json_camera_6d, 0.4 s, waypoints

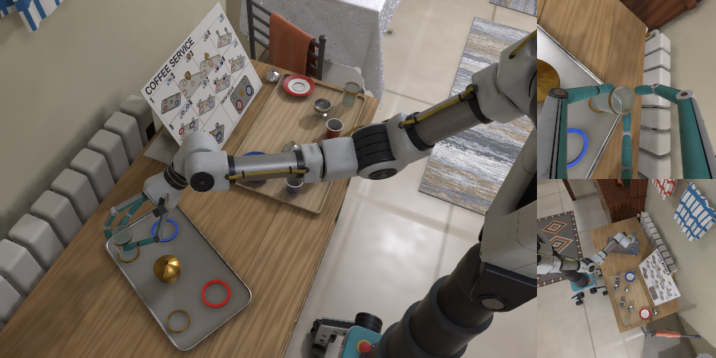R -347 131 1072, -70 63 33, -65 -76 7, 44, tips 0 -32 199, 19 11 198, -27 17 200. Base. Camera 1049, 5 -60 -80
{"arm": {"position": [-0.347, 0.131, 1.072], "rotation": [-0.291, 0.168, -0.942, -0.651, -0.756, 0.066], "gripper": 0.044, "thumb": [0.000, -0.032, 0.199], "index": [0.019, 0.011, 0.198], "middle": [-0.027, 0.017, 0.200]}, "base": [0.000, 0.000, 0.000]}

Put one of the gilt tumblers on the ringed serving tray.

{"arm": {"position": [-0.347, 0.133, 1.075], "rotation": [-0.283, 0.178, -0.942, -0.646, -0.762, 0.050], "gripper": 0.029, "thumb": [0.000, -0.024, 0.198], "index": [0.019, 0.011, 0.198], "middle": [-0.019, 0.006, 0.197]}, "base": [0.000, 0.000, 0.000]}
